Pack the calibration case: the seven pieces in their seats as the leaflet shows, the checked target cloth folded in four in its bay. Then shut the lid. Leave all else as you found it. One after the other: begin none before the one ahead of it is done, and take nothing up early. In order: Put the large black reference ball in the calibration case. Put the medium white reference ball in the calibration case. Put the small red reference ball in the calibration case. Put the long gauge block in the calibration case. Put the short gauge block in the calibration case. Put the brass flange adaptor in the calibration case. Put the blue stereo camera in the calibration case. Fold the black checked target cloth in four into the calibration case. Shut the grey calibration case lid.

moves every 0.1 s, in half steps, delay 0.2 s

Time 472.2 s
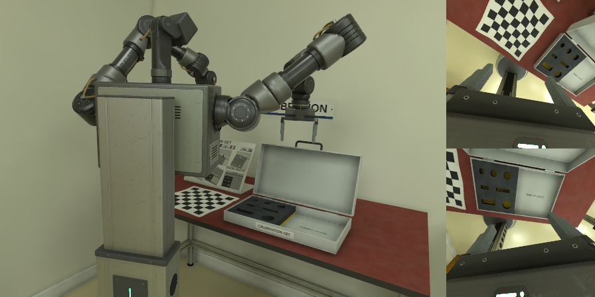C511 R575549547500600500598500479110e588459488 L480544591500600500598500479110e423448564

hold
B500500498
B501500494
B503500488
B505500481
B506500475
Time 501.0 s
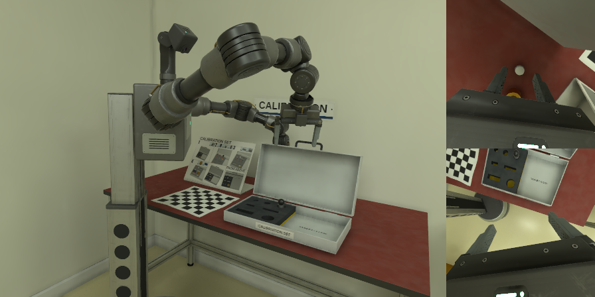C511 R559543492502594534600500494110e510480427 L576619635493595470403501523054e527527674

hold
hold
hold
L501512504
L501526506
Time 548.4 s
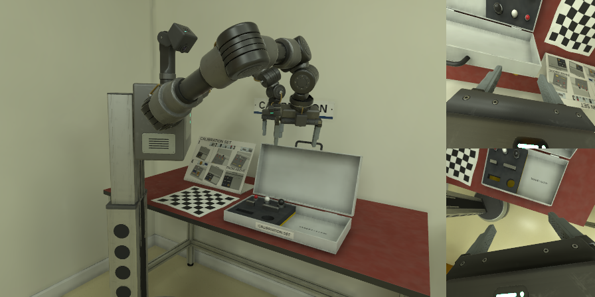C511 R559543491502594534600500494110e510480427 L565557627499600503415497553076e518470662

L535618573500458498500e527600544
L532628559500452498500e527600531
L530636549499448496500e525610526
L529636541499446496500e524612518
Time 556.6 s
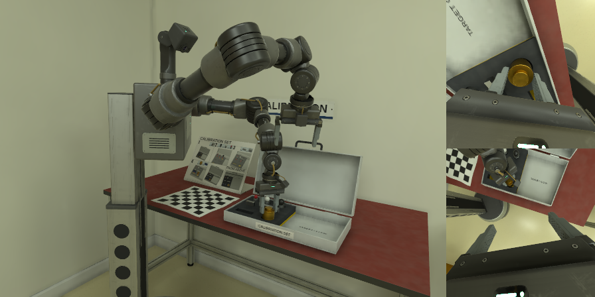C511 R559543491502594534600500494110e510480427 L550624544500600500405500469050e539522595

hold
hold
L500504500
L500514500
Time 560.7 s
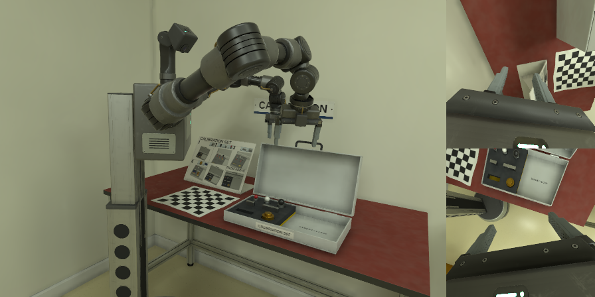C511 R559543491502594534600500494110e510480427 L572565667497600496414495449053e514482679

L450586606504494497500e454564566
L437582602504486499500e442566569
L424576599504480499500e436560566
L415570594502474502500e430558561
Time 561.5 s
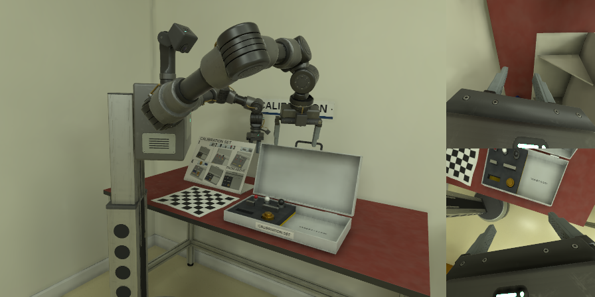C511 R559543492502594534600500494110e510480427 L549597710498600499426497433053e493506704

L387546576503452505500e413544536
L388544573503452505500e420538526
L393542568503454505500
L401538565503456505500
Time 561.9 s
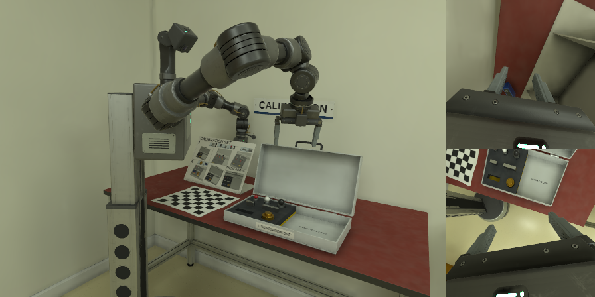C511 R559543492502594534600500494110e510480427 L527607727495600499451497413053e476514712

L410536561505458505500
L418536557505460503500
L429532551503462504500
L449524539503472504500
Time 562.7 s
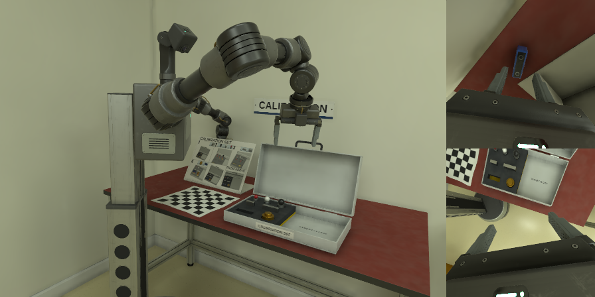C511 R559543492502594534600500494110e510480427 L495621748490599499502499400053e460522715

hold
hold
hold
L502512500
L502528500
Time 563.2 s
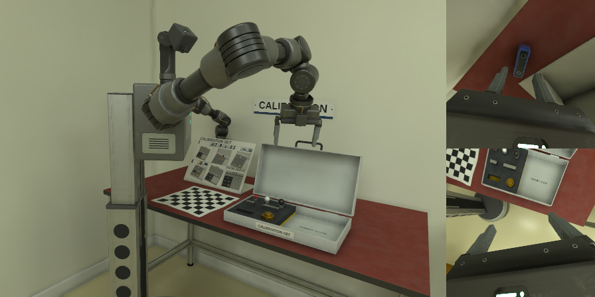C511 R559543492502594534600500494110e510480427 L494621749490599499503500400053e460522715

L502544500e519520494
L500554500
L498550500
L498536500
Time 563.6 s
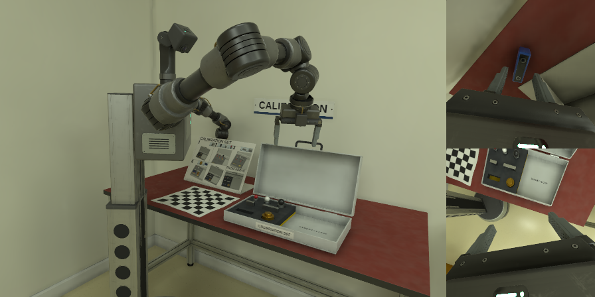C511 R559543491502594534600500494110e510480427 L495627749489599499503500400053e463524715

L498518500
hold
hold
L498498500500500500463
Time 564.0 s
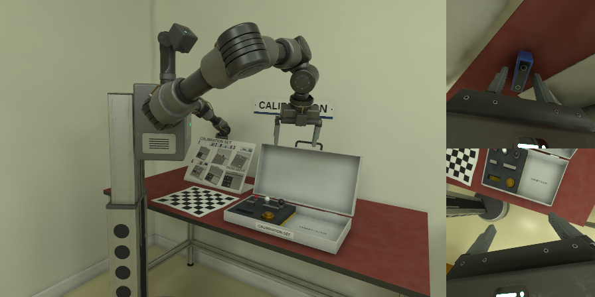C511 R559543492502594534600500494110e510480427 L494634749489599499503500400053e466527714

hold
L500500500
hold
hold
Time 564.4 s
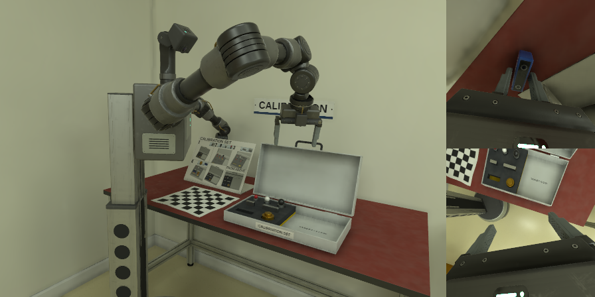C511 R559543492502594534600500494110e510480427 L494634749489599499503500400029e466527714

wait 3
L502488498
L507472495500502498500
L520448486500508498500
L535428473497514496500
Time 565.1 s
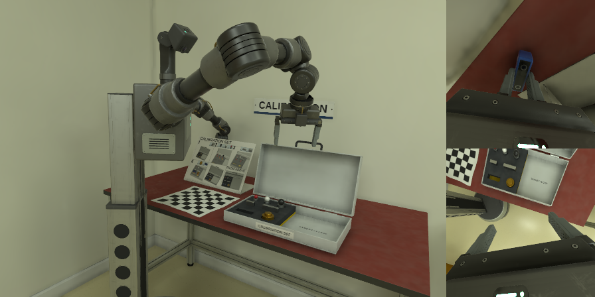C511 R559543492502594534600500494110e510480427 L494633749490599499503500400026e464526715

L555420460497522495500
L571422449496532493500
L588430438496540491500
L595438432496544491500
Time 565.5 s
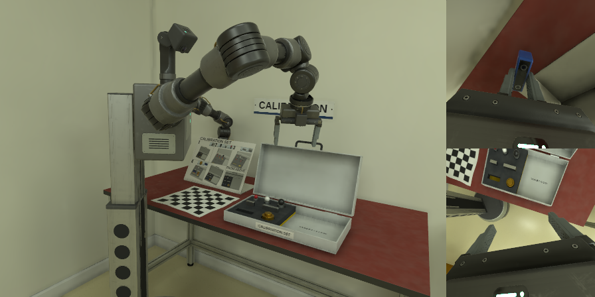C511 R559543492502594534600500494110e510480427 L501621744492600499494499400026e461523715

L604444426498550488500
L607448422497552486500
L612450417499554486500
L612452417499554486500e562476484
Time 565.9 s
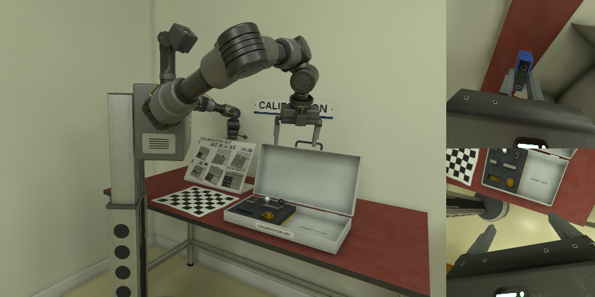C511 R559543492502594534600500494110e510480427 L519608731499600499464498407026e466519715

L608448415501552485500e562474482
L603442414501550485500e561466478
L595434412503546485500e560456474
L590424411503542485500e554452473
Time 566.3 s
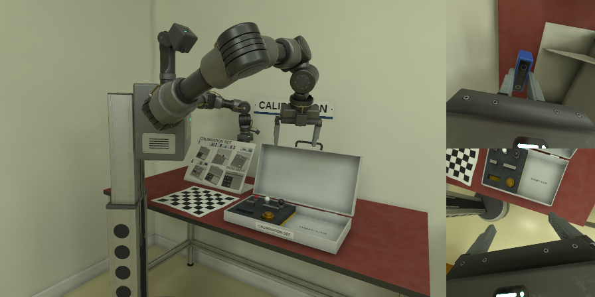C511 R559543492502594534600500494110e510480427 L542597714508600497432504427026e478515711

L578414409504534487500e551446469
L568406409502530489500e548440466
L554398412500520492500e536432466
L539394411500514492500e529422464
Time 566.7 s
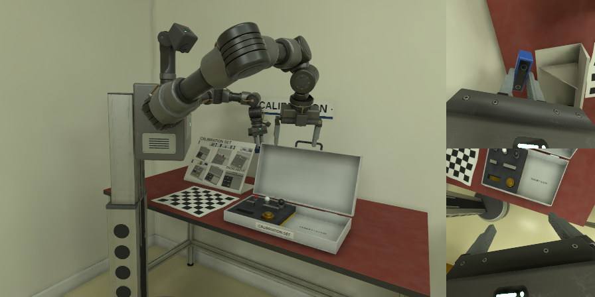C511 R559543492502594534600500494110e510480427 L560583696517598496414513450026e489506706

L522396404499508496500e523420461
L506402395e518418458
L485420385500500502500e518426456
L469440376501498506500e517426452
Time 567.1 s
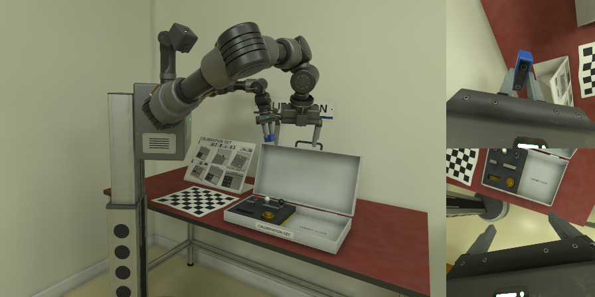C511 R559543492502594534600500494110e510480427 L569562678521598494410517460026e495491698

L452464373500494512500e520438449
L440482371499490515500e524450448
L430500371501488516500e528452444
L426514374501488516500e535460438
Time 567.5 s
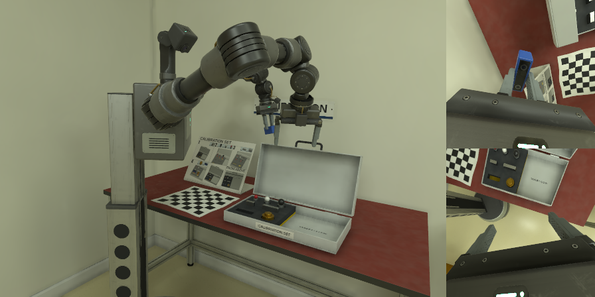C511 R559543491502594534600500494110e510480427 L563549653518598496410515459026e499476689

L429530378501486516500e546476434
L433544379501484516500e559494427
L441558379501484516500e571506419
L452568381501484514500e578520409
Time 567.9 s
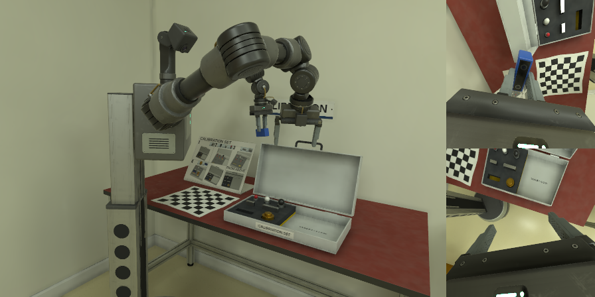C511 R559543492502594534600500494110e510480427 L549551628509600499413507451026e506468676

L459580384502482512500e585542404
L466588389502482510500
L471596394502482508500
L478600398501482506500
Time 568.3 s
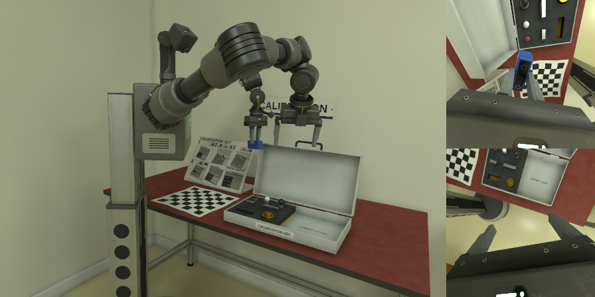C511 R559543492502594534600500494110e510480427 L539564605499600502419500441026e521471658

L481604404503480505500
L484604409503480505500
L486600417503482504500e535580401
L487594423502484502500e524576407
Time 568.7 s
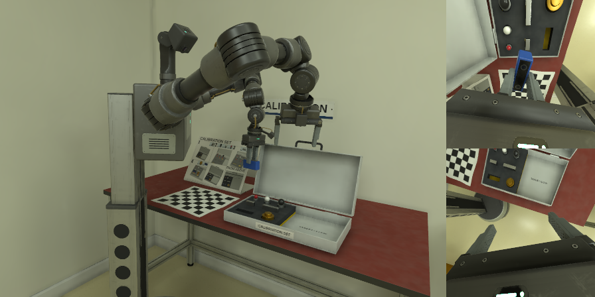C511 R559543492502594534600500494110e510480427 L534584584494600504428498431026e536486636

L486588431502484500500e517578419
L484584442502486500500e508576429
L484578450502486500500e505568442
L486570460500488498500e498560449
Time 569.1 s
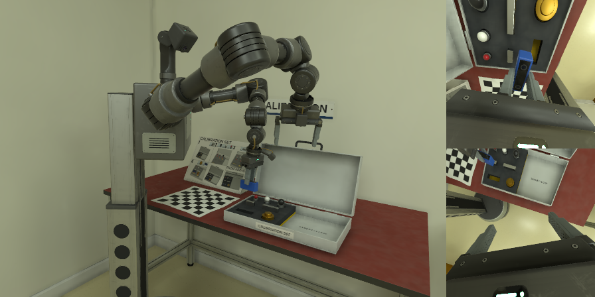C511 R559543491502594534600500494110e510480427 L531603568491599506436499423026e541502617

L488554472500490498500
L489536486500492498500
L495518495
hold
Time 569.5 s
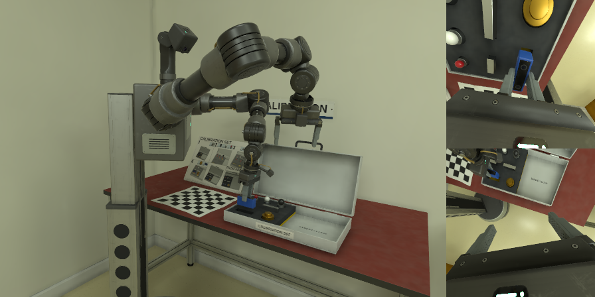C511 R559543491502594534600500494110e510480427 L528618560491599506443500418026e541514606

hold
hold
hold
L496508501
L496516501
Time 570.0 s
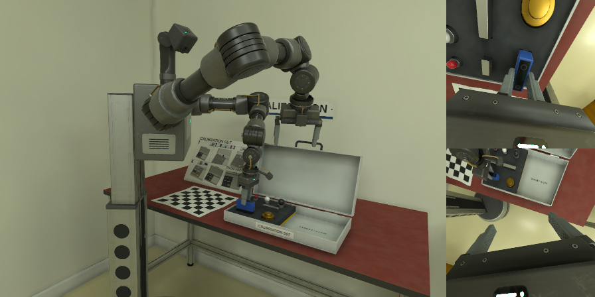C511 R559543491502594534600500494110e510480427 L527620559491599505445500417026e541517605

L496520501
L500516500
hold
hold
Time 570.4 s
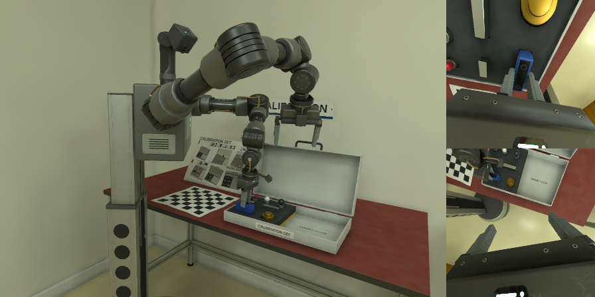C511 R559543492502594534600500494110e510480427 L527623559491599505445500417026e541519605

hold
L500508500
L500518500e500524500
L500524500e500538508
L500522502500500500513e499534506
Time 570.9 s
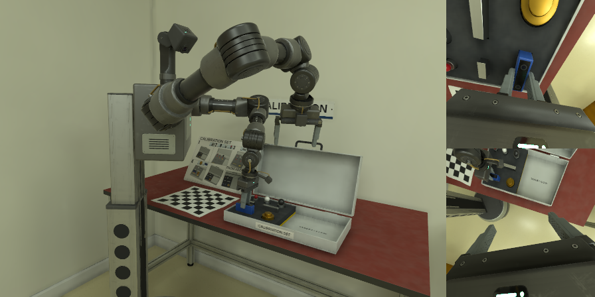C511 R559543491502594534600500494110e510480427 L527624559491599505445500417026e541520605

L500514502e499520504
hold
hold
hold
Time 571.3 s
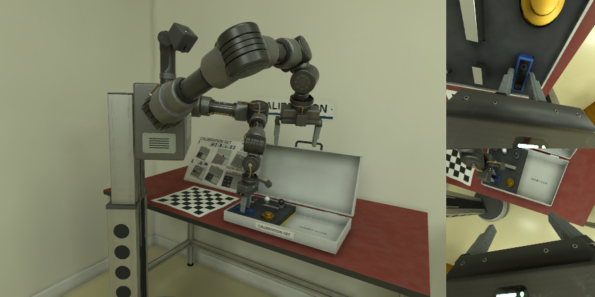C511 R559543492502594534600500494110e510480427 L527629559491599505445500417039e541527606

hold
hold
R497510507498498500500 L500488500
R493524516498498498460 L498472500
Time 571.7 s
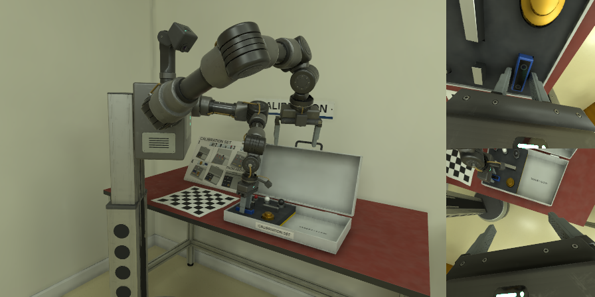C511 R559543491502594534600500494110e510480427 L527629559491599505445500417039e541527606

R488548531494496499460 L501446504500502498500
R482568544491492498460 L502426512498508498512
R479592557489488498460 L507424533494522499500
R475608568487488498471 L511436555489538498500
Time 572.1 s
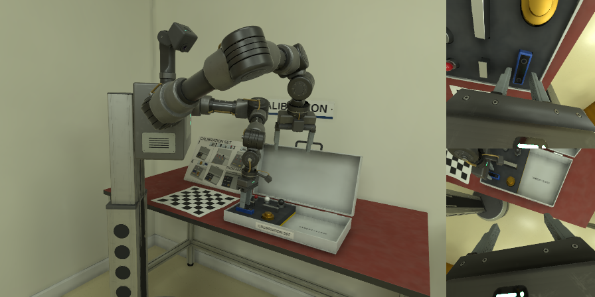C511 R557552497501595530600499497079e514483430 L527619560492600505443500418039e542519608

R472616575485488499500e568536566 L516452572487550494500e499444590
R470616577485486499500e571540580 L518462582486558493500
R470614573485486499500e570548588 L519466584486560493500
R471612571487486498500e567558593 L518466582488560492500
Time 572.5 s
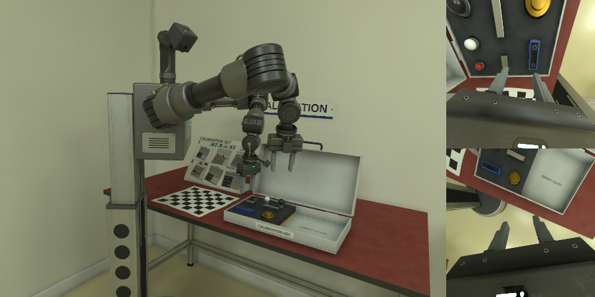C511 R552572509500598522600499505050e524488438 L530609571496600499423496436051e542510621

R476600564490488500500e556556589 L514470573490552492500
R478586551490490500500e543546583 L512474561492544491500
R485558536494494499500e526534560 L509482543495532493500
R490534522496496499500 L505488526497520495500
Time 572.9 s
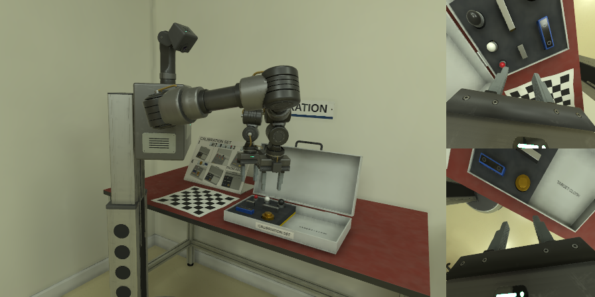C511 R547594523498599513599500514050e538499457 L533603587500600492404498471051e539503643

R496516509 L502494512
L502498502500502500500
hold
hold
